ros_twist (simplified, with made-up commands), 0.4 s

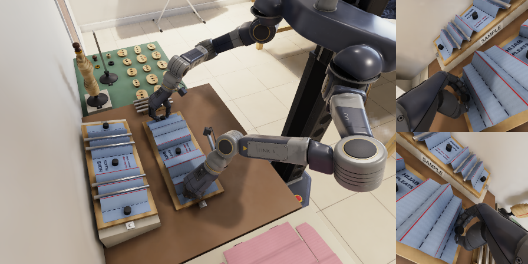R 546 -188 36, -9 0 -100, 100 -1 -9, 22, tips 14 28 124, 24 65 125, 6 66 125, -10 43 56, -22 42 51. L 546 196 35, -9 0 -100, -100 0 9, 23, tips 15 -28 124, 24 -66 125, 6 -65 125, -10 -43 56, -22 -42 51. Base. Camera 706 585 790, -26 -62 -74, -92 39 -1

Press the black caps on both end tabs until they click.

right_twist: {linear: {x: -0.003, y: -0.004, z: 0.041}, angular: {x: 0.01, y: -0.09, z: 0.01}}
right_gripper: {position: 0.025}
right_thumb: {thumb_x: 0.002, thumb_y: -0.004, thumb_z: 0.000}
right_index: {index_x: 0.000, index_y: 0.006, index_z: 0.000}
right_middle: {middle_x: 0.000, middle_y: 0.003, middle_z: 0.000}
right_ring: {ring_x: 0.001, ring_y: -0.012, ring_z: 0.017}
right_little: {little_x: -0.001, little_y: -0.005, little_z: 0.012}
left_twist: {linear: {x: -0.005, y: -0.001, z: 0.041}, angular: {x: 0.01, y: -0.08, z: 0.00}}
left_gripper: {position: 0.024}
left_thumb: {thumb_x: 0.000, thumb_y: 0.003, thumb_z: 0.000}
left_index: {index_x: 0.000, index_y: 0.000, index_z: 0.000}
left_middle: {middle_x: 0.000, middle_y: -0.006, middle_z: 0.000}
left_ring: {ring_x: 0.001, ring_y: 0.001, ring_z: 0.008}
left_little: {little_x: -0.001, little_y: 0.003, little_z: 0.008}
cmd_vel: {linear: {x: 0.000, y: 0.000}, angular: {z: 0.000}}
